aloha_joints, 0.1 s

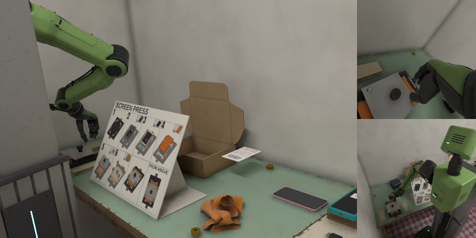R joints -40 51 114 -75 107, 247 -466 93, 1 -3 -100, 29 -96 3, 29, tips 15 25 124, 24 69 125, 6 69 125, -10 40 66. Torso joints 812. Base. Camera -1057 348 528, 67 -70 -26, -74 -67 -10
[-0.694, 0.895, 1.998, -1.309, 1.875, 0.31, 0.015, 0.025, 0.124, 0.024, 0.069, 0.125, 0.006, 0.069, 0.125, -0.010, 0.040, 0.066, 0.812, 0.000, 0.000, 0.000]

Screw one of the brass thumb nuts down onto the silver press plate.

[-0.847, 1.042, 1.993, -1.044, 1.833, 0.30, 0.014, 0.025, 0.124, 0.024, 0.069, 0.125, 0.006, 0.069, 0.125, -0.010, 0.041, 0.065, 0.812, 0.000, 0.000, 0.000]
